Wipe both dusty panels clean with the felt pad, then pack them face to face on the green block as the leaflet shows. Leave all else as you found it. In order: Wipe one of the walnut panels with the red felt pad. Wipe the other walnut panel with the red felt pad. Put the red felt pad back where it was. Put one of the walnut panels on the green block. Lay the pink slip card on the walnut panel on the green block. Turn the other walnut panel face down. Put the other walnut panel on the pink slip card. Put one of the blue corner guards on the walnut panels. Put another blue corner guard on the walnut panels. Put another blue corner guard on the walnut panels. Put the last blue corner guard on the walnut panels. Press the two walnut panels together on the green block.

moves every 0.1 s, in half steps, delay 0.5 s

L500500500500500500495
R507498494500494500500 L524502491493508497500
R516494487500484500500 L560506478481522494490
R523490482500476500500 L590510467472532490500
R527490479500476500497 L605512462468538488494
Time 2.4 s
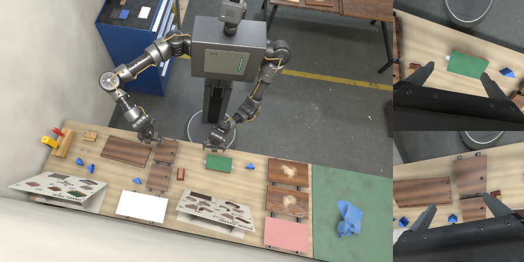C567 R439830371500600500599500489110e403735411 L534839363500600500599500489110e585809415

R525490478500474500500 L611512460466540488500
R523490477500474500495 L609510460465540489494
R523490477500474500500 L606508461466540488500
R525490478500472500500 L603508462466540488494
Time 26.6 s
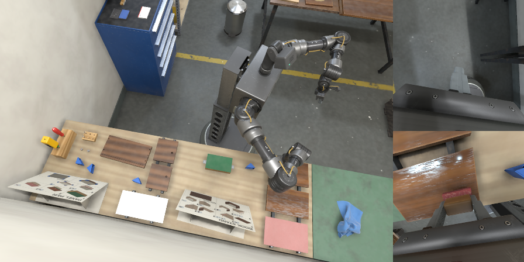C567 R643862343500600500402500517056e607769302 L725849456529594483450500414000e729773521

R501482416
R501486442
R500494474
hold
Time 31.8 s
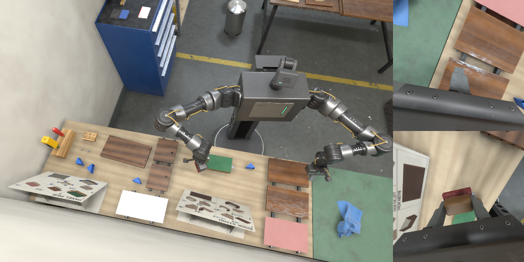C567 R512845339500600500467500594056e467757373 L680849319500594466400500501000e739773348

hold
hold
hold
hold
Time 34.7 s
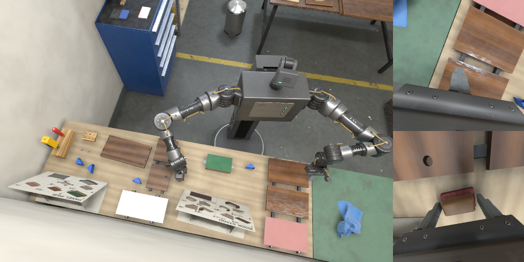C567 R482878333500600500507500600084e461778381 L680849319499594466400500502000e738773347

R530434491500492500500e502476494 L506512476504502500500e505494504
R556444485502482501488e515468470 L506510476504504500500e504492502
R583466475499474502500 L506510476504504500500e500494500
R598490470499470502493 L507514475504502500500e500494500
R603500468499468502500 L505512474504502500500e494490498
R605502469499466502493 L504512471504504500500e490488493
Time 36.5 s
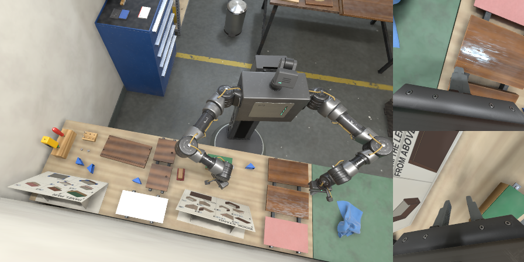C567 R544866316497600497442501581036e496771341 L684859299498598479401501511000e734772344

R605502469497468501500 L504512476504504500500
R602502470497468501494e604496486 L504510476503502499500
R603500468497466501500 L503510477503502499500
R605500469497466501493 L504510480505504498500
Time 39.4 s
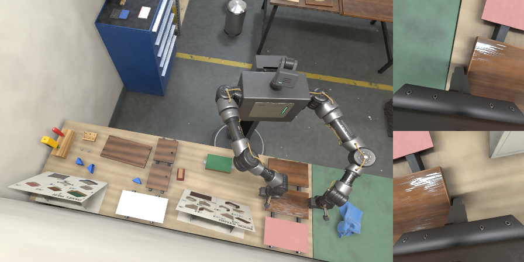C567 R616877297498600492402500519000e570780329 L687877282498600492402500520000e718782334

hold
R511474500 L484474502
R506450502 L481452505
R490440513 L463440515
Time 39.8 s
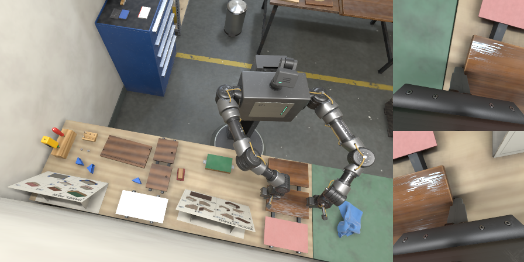C567 R617877296497600492402498520000e573781330 L685877283499600491402501519000e718782334

R468448528 L444448530
R449464539e418462489 L422464540
R433482545e410472492 L407482549
R427492549 L401492553
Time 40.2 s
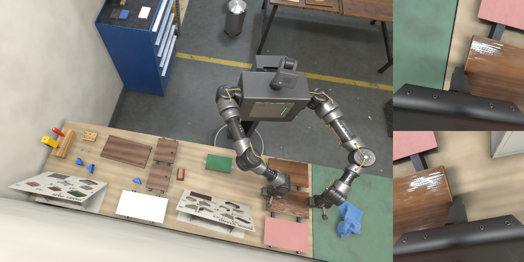C567 R617874296497600492402498520000e572780330 L685874283500600491402501519000e718782334

R429492550500498496500 L403492554
R429490550 L403492554
R428490552 L402492556
R426492551 L401492558
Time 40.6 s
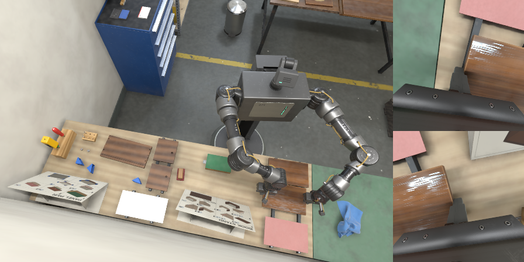C567 R607866303496600491402498520000e560771328 L675866289500600491402502519000e717776334

R429492550e419488517 L402492556e428468485
R428492552e419486522 L402494556500500504500e417456486
R428492552 L403492554e418464489
R429492550502498496500 L402492556
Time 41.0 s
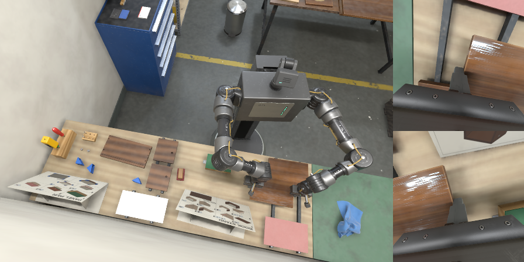C567 R588865313497600491402498519000e540768327 L656865300500600491402502519000e709776330

R427492549 L402490556
R427492549 L402492556
R426492551 L401492558e404482505
R426492551 L401492558e405476509
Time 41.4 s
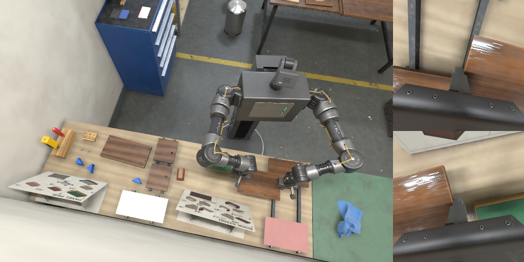C567 R570864323497600491402499519000e522766330 L638865310500600491402502518000e694772326

R426492551 L402492556e408490513
R429494550 L404494557500500504500e412500517
R429494548 L404494557
R427492549 L404492557
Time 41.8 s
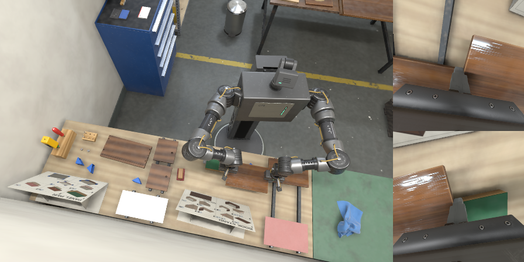C567 R552864333497600491402498518000e503766338 L620864321501600492402502518000e677771325

R428492547500498496500e421506599 L404492557
R432500547e431510599 L408500556
R441510542 L418510550
R464526528 L440526533499500506500
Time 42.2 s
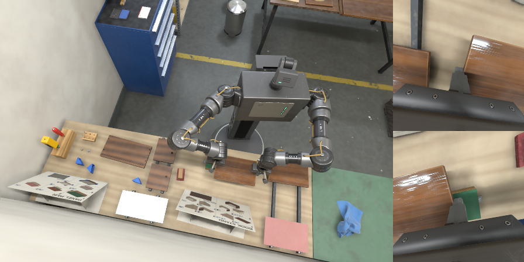C567 R534863344497600492402498518000e485766350 L602863331501600492402502518000e657768327

R488536512 L463534519
R504524502 L481524509
R511506496499500497500
R512496498 L489498506
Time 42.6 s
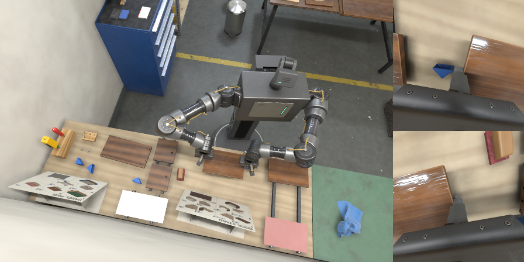C567 R516863354497600492402499518000e467768370 L584863342501600492402503518000e639769332

hold
hold
hold
R512506498 L488508503
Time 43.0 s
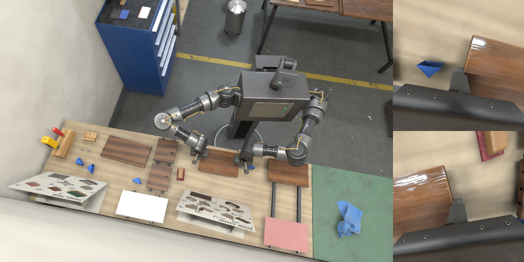C567 R511869357497600492402498518000e462774379 L579869344500600492402502518000e632774336

R513516501 L489516506
R513518501 L489518506
R512512498 L487514505
R511504496
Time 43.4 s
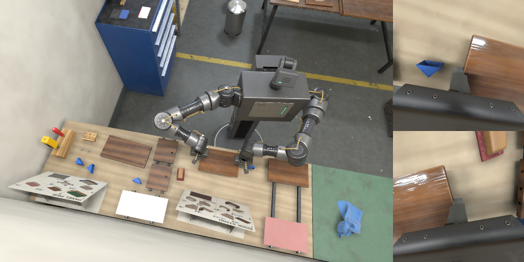C567 R511869357497600492402498518000e462774379 L579869345500600491402502518000e632774336

R512502497
hold
hold
R505502498 L494502504
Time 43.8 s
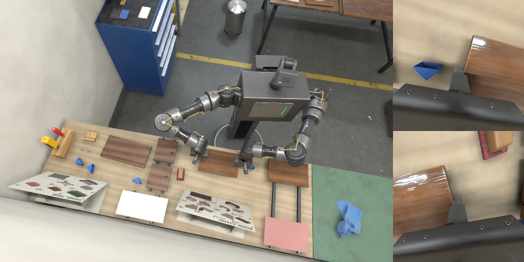C567 R511873357497600492402498518000e462776379 L579873345500600491402502518000e631777336

R498502499 L500502504
R491498501 L508500501
R486494503 L513494499
R488476503 L512474497
R495458502 L509458499
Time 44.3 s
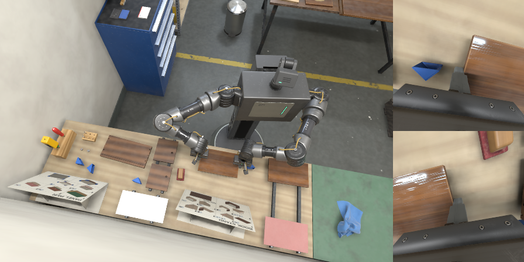C567 R511873357497600492402498518000e462776379 L579873345500600491402501518000e631777336

R499454502 L504454500
R499458502 L503458499
R498474499 L503476499
L500492500
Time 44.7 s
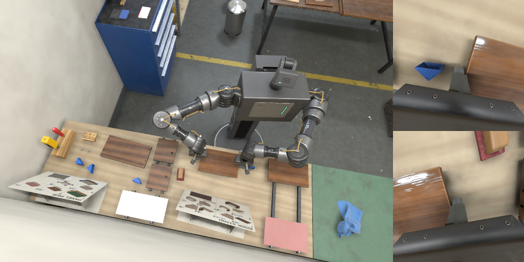C567 R509872358498600491402500518000e460776383 L581872345498600491402500518000e634777335

hold
hold
hold
hold
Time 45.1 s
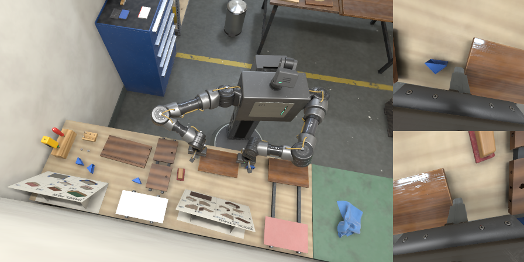C567 R509863358499600491402500518000e458772386 L582863345498600491402500518000e636771334

hold
L499500502
hold
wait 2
R537494481497500501500e524478443 L519498476496500500500
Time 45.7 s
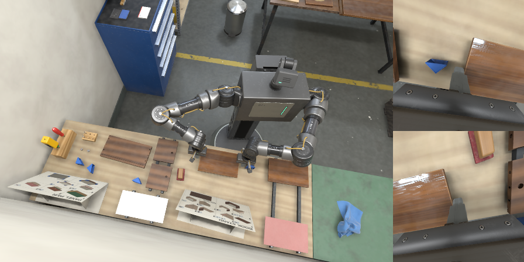C567 R508862358498600491402500518000e458772386 L582862345498600491402500518000e636770334

R574488460493500501500 L541498450493500501500
R593484446490500502500 L556500435493500501500
R598486444490500502500 L560502430492500503500
R596486448490500502500 L559500429490500502500
R593486451491500501500e606470395 L558498431488500502500
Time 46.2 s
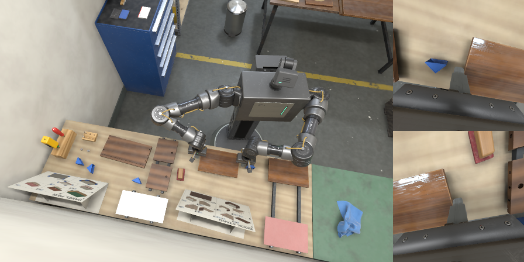C567 R508862358498600491402500518000e458772386 L582863345498600491402500518000e636770334

R594484449491500501500 L558498431488500502500
R595484447490500502500 L559498429490500502500
R595486447490500502500 L559498428490500502500e563488490
R594486449491500501500e620462449 L559500428490500502500
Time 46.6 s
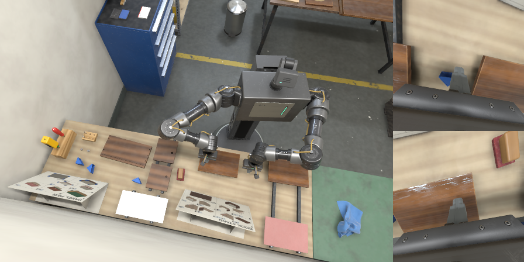C567 R526860348497599485402500518000e474766361 L592863332497599486402500518000e647768330

R591484450489500500500e617460461 L559500429490500502500
R592484448488500502500e609474468 L558498431488500502500
R594486449490500502500e604486475 L558500431488500502500
R595484447490500502500 L559502429490500502500
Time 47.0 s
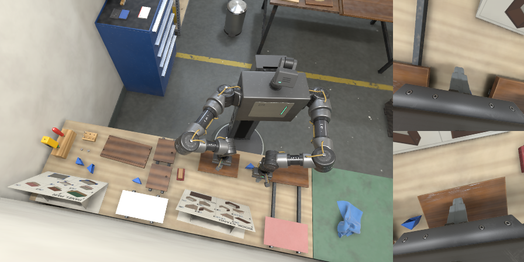C567 R547857337496597478402500518000e498760341 L605862318496598478402500518000e661767326

R592484448490500502500 L559502429490500502500
R592486448489500500500 L559502429488500502500
R591486445489498500500 L559504429488500502500
R590488443488498502500 L558506431490500502500
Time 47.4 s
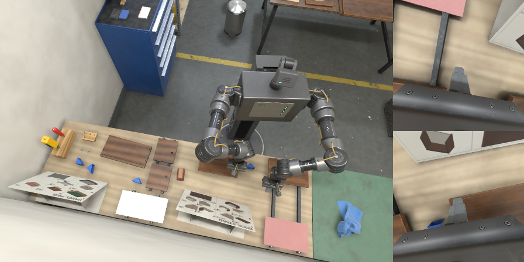C567 R568854327495596471402500518000e523753332 L618862302495596471402500518000e675766325

R579494432488500502500e584506503 L558506431489500504500
R569504421488500502500 L559508429489498504500
R548514408488500503500 L559508429488498502500
R527524401486500503500 L557506429488500502500
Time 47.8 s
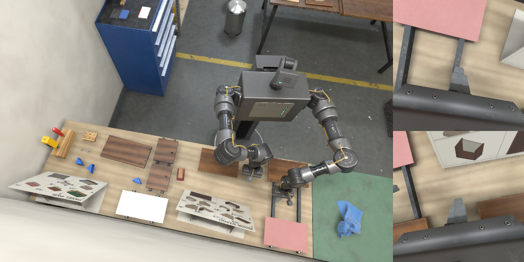C567 R588851316493593464402500518000e544752330 L632863287494593464402500518000e687767326

R503532397487500501500 L556508430490500502500e523514503
R488538397488498502500 L558508431490500502500
R481540398488498502500e499560491 L556506430488500502500
R478538399488500502500e496566494 L556506430488500502500
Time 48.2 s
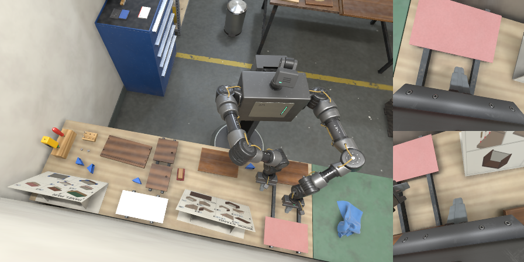C567 R608850299492590456402500518000e564756331 L647865270492589456402500518000e699771327

R473540399488500502500e501576494 L556506430490500502500e514540504
R475542402488500502500e506580501 L554508434490500502500
R478538414491500501500e517574505 L551508441490500502500
R481530429493500501500e526564511 L544504449490500502500
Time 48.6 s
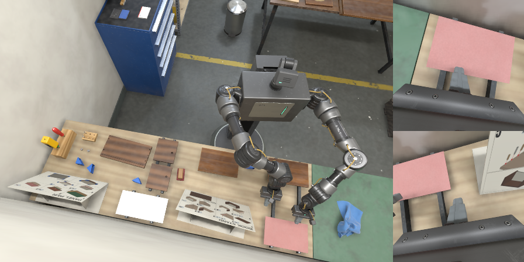C567 R610856280490586450402500518000e567763330 L658866257491586450402500518000e703774328

R485516459 L525502472
hold
R494500498497498501500
L497498501
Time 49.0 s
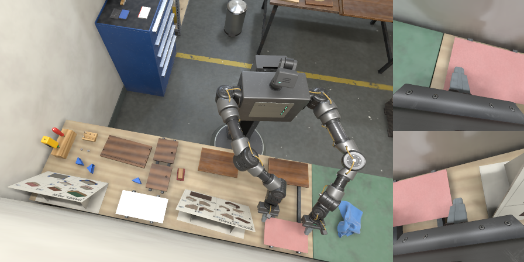C567 R606864259490582444402500518000e569779329 L670868243490583444402500518000e705781329

hold
R502504501 L501502498
R510514498 L505514498
R515526496 L510526498
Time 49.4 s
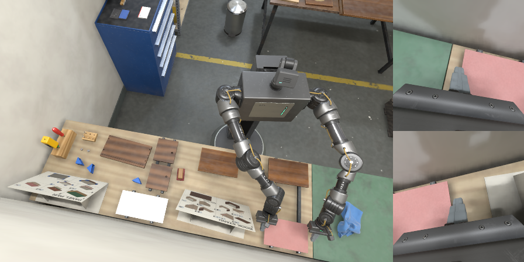C567 R604868249489580442402500518000e573788331 L677869235489580441402500518000e704784329

R512534497 L507534499
R510534498 L500534500
R514522497 L488520503
R517506496 L481506505
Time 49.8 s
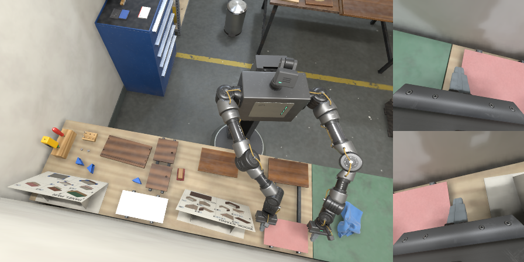C567 R604869249489580441402500517000e574789332 L677869235489580441402500518000e704785329

R513498499 L485498504
hold
hold
hold
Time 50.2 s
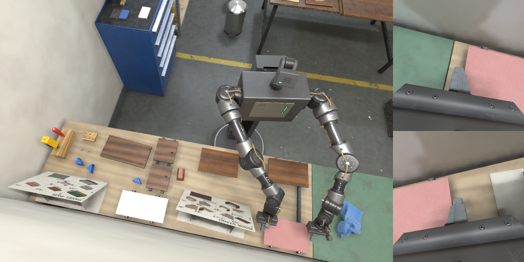C567 R607875248489580441401500517000e580795334 L678875235489580441402500518000e702790329

hold
hold
R507476503499500497500 L490474502
R506452507e448450465 L488452508
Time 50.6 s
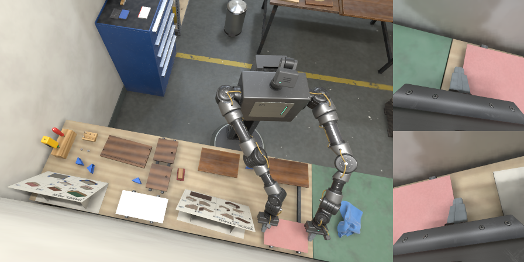C567 R608876248489580441402499518000e587799338 L676876236490580441402501517000e701790329

R498440519 L482440521
R495444537 L476444540
R487452560 L471452562
R480462576501498498500 L465464576
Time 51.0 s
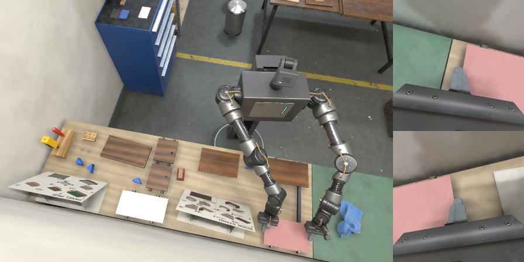C567 R608875248488580441402499518000e584797337 L676874236490580441401501517000e702789329

R469468567 L452470566
R459472541 L442474543
R463482499 L447484501
R477492466 L461494470
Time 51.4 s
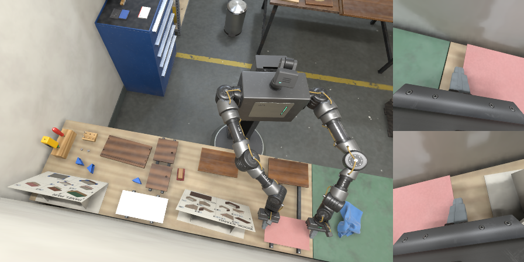C567 R606865253488580441402499519000e572787331 L674864241491580441401501517000e707781330

R494498469 L477498473
R505498489
hold
L489496504
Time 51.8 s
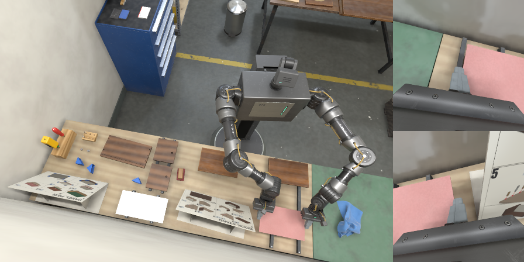C567 R597858264488580441402499518000e554779327 L664858251491580441401501517000e711774331

R506496501
B493500505
B480500514
B465499526
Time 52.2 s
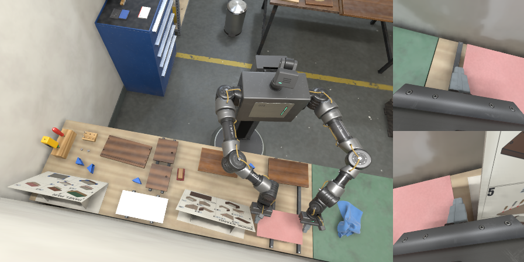C567 R595859259488580441402499518000e553779327 L663858247490580441401501517000e707775330

R513486514 L497488516 B454499534
B447498538
B447498538
B452498534
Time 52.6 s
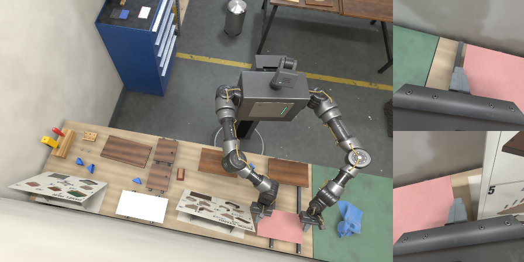C567 R596859260489580441402499517000e554779328 L664859249491580441401501516000e708775331

B462499526
B478500515
R504518480 L488520477 B491500501
B493500484
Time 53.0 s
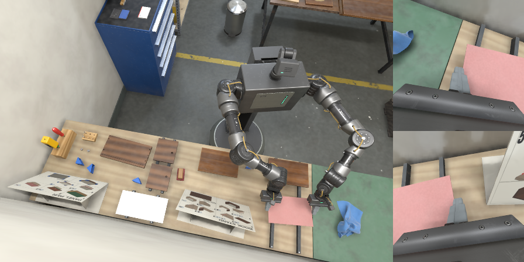C567 R615859280495580440400499507000e563778341 L684859276497580440400501506000e718774360

B486500466
R502488512 L485488511 B479501452
R498486514 L481486514497502501500 B477501448
B480501457
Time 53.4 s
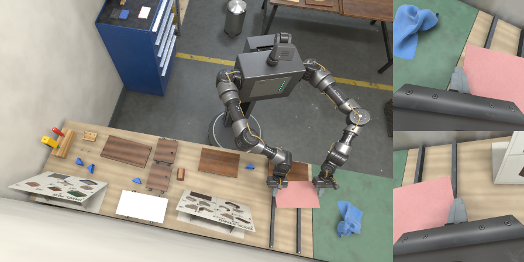C567 R625858296499580440400499500000e572779354 L694858297501580440400501499000e723775385

B487500473
R517506492 L501510494
R518504493 L502508494
hold
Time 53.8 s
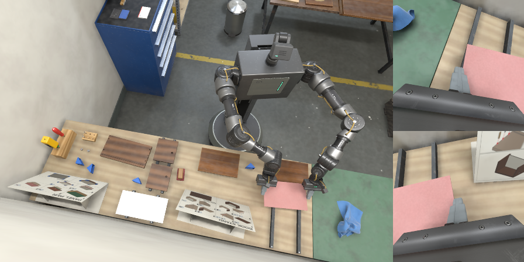C567 R604859301492580441401498511000e560779363 L673859294494580440401501510000e714774381

hold
hold
hold
hold
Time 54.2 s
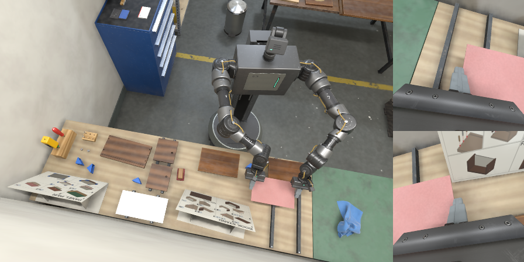C567 R592858307488580441402499518000e549779374 L659858295491580441401501517000e704775377

hold
R508498501
hold
R491496511 L475498513
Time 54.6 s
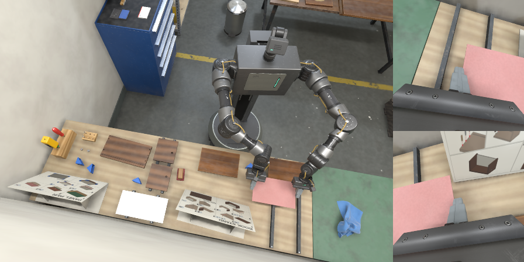C567 R592858307488580441402499518000e550779374 L660858295491580440401501517000e705775378

R461496529 L445498531
R435496546 L419498548
R423496554 L405496555
R420494555 L404496557
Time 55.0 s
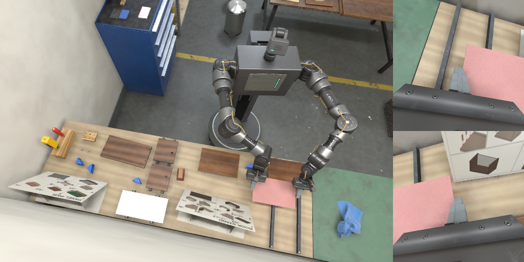C567 R592858307488580441402499518000e550779374 L660858295491580440401501517000e705775378

R423494554 L407496556
R427496554 L411498555e444496489
R424496555e412486528 L408498556e439496491
R423494554 L407496556e432498491
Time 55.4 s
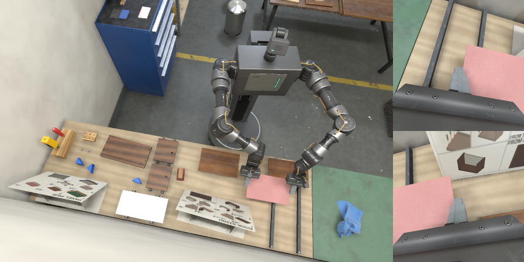C567 R582858313488580441402499518000e540778373 L649858301491580440401501517000e702774377

R423494554499500497500 L407494556e429498493
R423496554 L406496558e424502496
R425496553 L408498556e422504499
R424496555 L408498556e420502505
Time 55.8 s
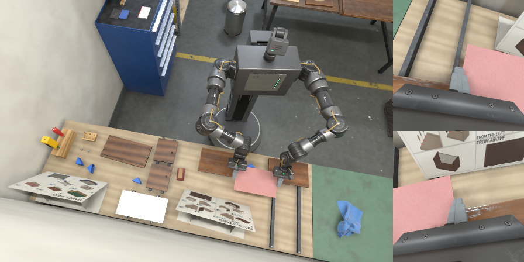C567 R564858324488580441402499518000e520776376 L631858312491580440401501517000e691774374

R424494555 L408496556
R423494554 L408496558
R423494554 L408496558501504503500
R427498554 L411500555
